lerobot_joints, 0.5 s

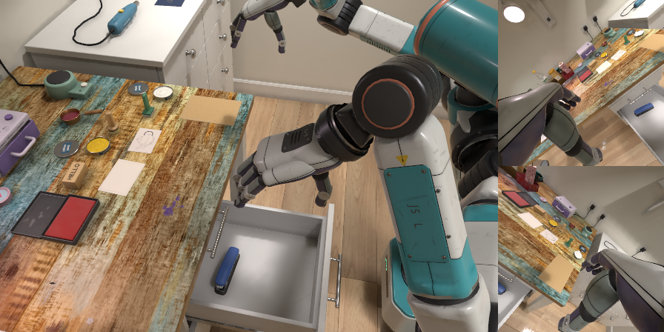R joints 115 26 -50 98 62 -115 56, 619 -84 642, 0 0 -100, 100 0 0, 93, tips 15 -10 122, 21 103 119, 4 105 123, -13 105 119, -28 101 98. L joints 122 71 -45 104 87 -113 29, 492 386 695, 0 1 -100, -100 0 0, 92, tips 15 6 122, 21 -101 120, 4 -101 123, -12 -102 120, -28 -99 100. Torso joints 100. Camera 465 730 1119, 14 -66 -73, -98 -21 -1
{"right_j1.pos": 114.6, "right_j2.pos": 26.0, "right_j3.pos": -50.3, "right_j4.pos": 98.3, "right_j5.pos": 62.1, "right_j6.pos": -115.2, "right_j7.pos": 55.6, "right_grip.pos": 100, "right_thumb_x.pos": 14.8, "right_thumb_y.pos": -9.7, "right_thumb_z.pos": 122.0, "right_index_x.pos": 21.3, "right_index_y.pos": 103.4, "right_index_z.pos": 119.1, "right_middle_x.pos": 3.9, "right_middle_y.pos": 105.1, "right_middle_z.pos": 122.9, "right_ring_x.pos": -12.6, "right_ring_y.pos": 105.3, "right_ring_z.pos": 119.5, "right_little_x.pos": -28.4, "right_little_y.pos": 101.5, "right_little_z.pos": 98.4, "left_j1.pos": 122.4, "left_j2.pos": 71.4, "left_j3.pos": -45.1, "left_j4.pos": 103.9, "left_j5.pos": 87.3, "left_j6.pos": -113.0, "left_j7.pos": 28.6, "left_grip.pos": 99, "left_thumb_x.pos": 15.0, "left_thumb_y.pos": 6.0, "left_thumb_z.pos": 122.1, "left_index_x.pos": 21.2, "left_index_y.pos": -100.7, "left_index_z.pos": 120.0, "left_middle_x.pos": 4.1, "left_middle_y.pos": -101.4, "left_middle_z.pos": 122.9, "left_ring_x.pos": -12.5, "left_ring_y.pos": -101.6, "left_ring_z.pos": 119.6, "left_little_x.pos": -28.4, "left_little_y.pos": -99.4, "left_little_z.pos": 99.6, "t1.pos": 100.3}

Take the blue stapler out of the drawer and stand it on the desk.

{"right_j1.pos": 114.5, "right_j2.pos": 26.1, "right_j3.pos": -50.3, "right_j4.pos": 98.5, "right_j5.pos": 62.2, "right_j6.pos": -115.2, "right_j7.pos": 55.7, "right_grip.pos": 100, "right_thumb_x.pos": 14.8, "right_thumb_y.pos": -9.7, "right_thumb_z.pos": 122.0, "right_index_x.pos": 21.3, "right_index_y.pos": 103.4, "right_index_z.pos": 119.1, "right_middle_x.pos": 3.9, "right_middle_y.pos": 105.1, "right_middle_z.pos": 122.9, "right_ring_x.pos": -12.6, "right_ring_y.pos": 105.3, "right_ring_z.pos": 119.5, "right_little_x.pos": -28.4, "right_little_y.pos": 101.5, "right_little_z.pos": 98.4, "left_j1.pos": 113.0, "left_j2.pos": 74.7, "left_j3.pos": -53.2, "left_j4.pos": 116.4, "left_j5.pos": 82.5, "left_j6.pos": -101.6, "left_j7.pos": 37.1, "left_grip.pos": 76, "left_thumb_x.pos": 14.1, "left_thumb_y.pos": -2.4, "left_thumb_z.pos": 122.1, "left_index_x.pos": 21.2, "left_index_y.pos": -91.0, "left_index_z.pos": 122.0, "left_middle_x.pos": 4.1, "left_middle_y.pos": -91.6, "left_middle_z.pos": 122.9, "left_ring_x.pos": -12.5, "left_ring_y.pos": -91.9, "left_ring_z.pos": 119.6, "left_little_x.pos": -28.2, "left_little_y.pos": -92.6, "left_little_z.pos": 102.5, "t1.pos": 100.3}
